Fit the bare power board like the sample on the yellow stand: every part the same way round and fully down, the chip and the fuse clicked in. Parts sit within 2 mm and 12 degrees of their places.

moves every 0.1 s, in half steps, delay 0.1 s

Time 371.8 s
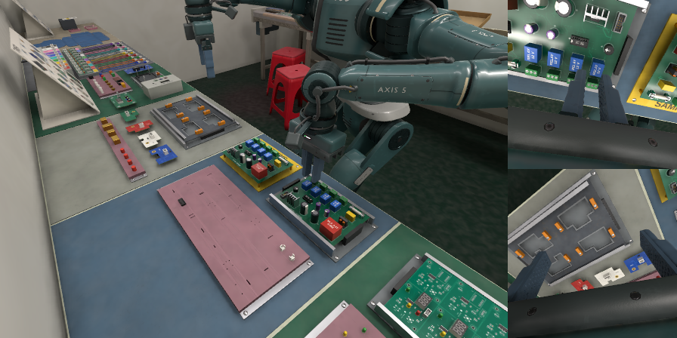C539 R462564448500600501530501404110e475523520 L530597366501600500437500578017e601535343

L572458473500472500500
L583462470500468500500
L589468468502468499500
L589476468502468499500
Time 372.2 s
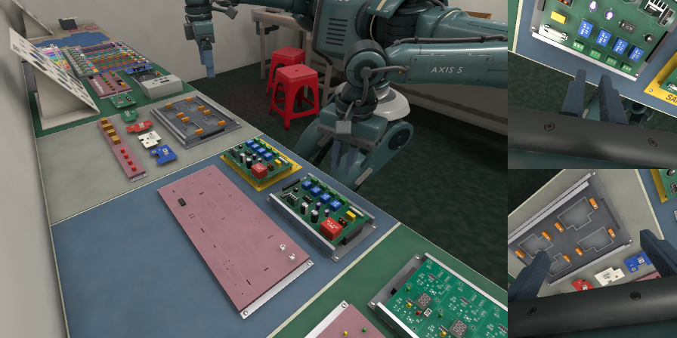C539 R462564448500600501530501404110e475523520 L547589360501600501421500562017e621531351

L583488470500468500500e587488555
L577498472500470500500e574496555
L565506476502476499500
L545510483502484499500
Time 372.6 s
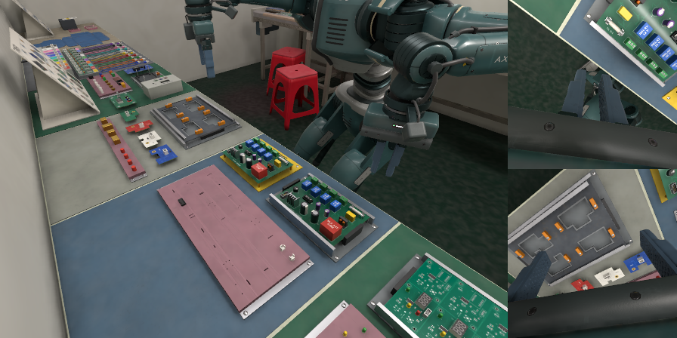C539 R463564448500600501530501404110e475522520 L563587354500600501410500544017e637529362

L524510492499492498500
L509506496499496498500
L502502499
hold
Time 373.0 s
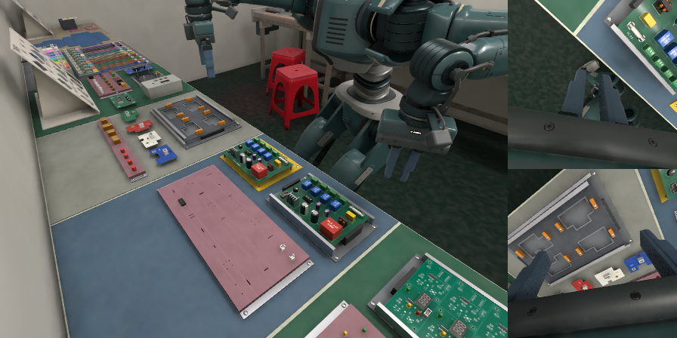C539 R462564448500600501530501404110e475523520 L566589353501600501408501540017e640528365

hold
hold
hold
hold
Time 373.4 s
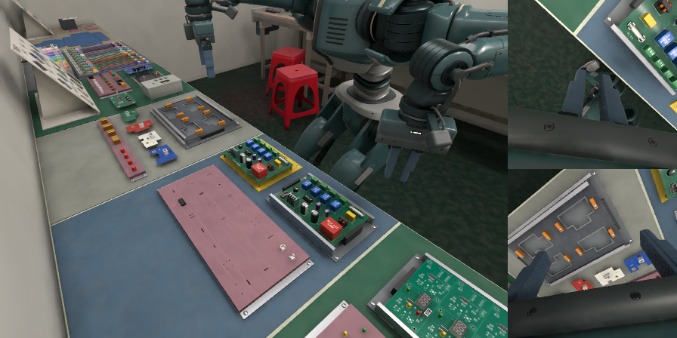C539 R462564448500600501530501404110e475522520 L566589353501600501408501540017e639528365

hold
hold
hold
hold
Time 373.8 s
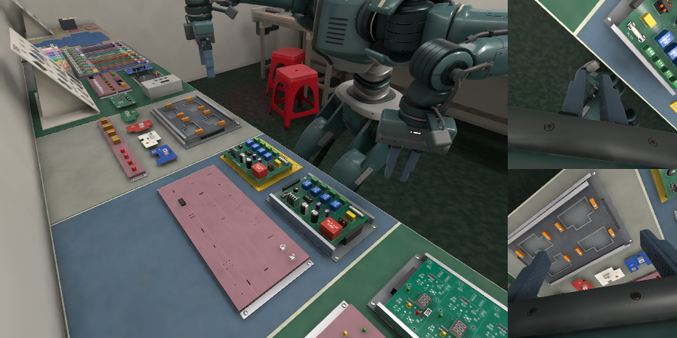C539 R462564448500600501530501404110e475522520 L566589353501600501408501540017e639528365

done
